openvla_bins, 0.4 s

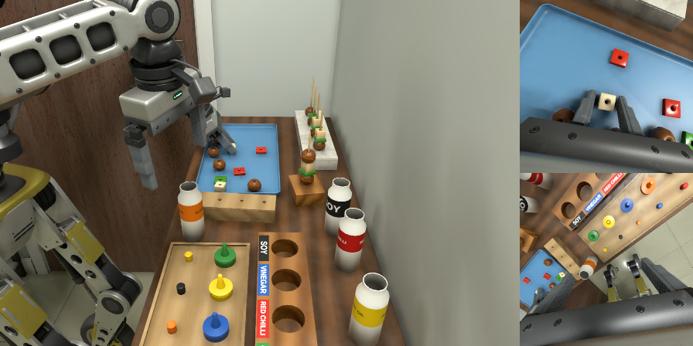R -124 -22 582, 3 80 60, -47 54 -69, 110. L -82 -77 1118, 57 65 50, 13 53 -84, 35. Base. Camera 551, 0 -85 -53

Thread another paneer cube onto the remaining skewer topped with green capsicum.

128 128 128 128 128 128 255 128 128 128 128 128 128 47 128 128 128
